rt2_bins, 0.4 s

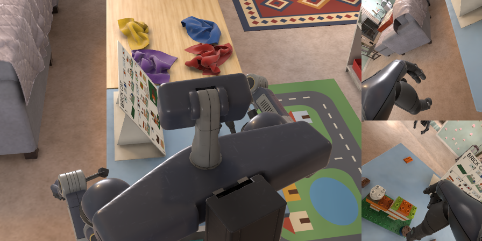R 452 -333 920, 1 0 -100, 39 92 1, 67, tips 15 -9 124, 15 103 124, 7 44 74, -10 41 65, -22 39 59. L 481 199 874, 0 0 -100, -100 0 0, 43, tips 15 -18 124, 24 -76 125, 6 -75 125, -10 -41 66, -21 -39 60. Base. Camera -592 418 2138, 65 -37 -66, -51 -86 -1

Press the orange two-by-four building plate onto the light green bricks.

0 128 132 128 128 128 123 75 128 134 129 128 124 129 128 128 128 128 128 128 128 128 128 128 128 133 128 128 128 139 128 128 128 128 128 128 128 128 128 128 128 128 128 128 128 128 128 128
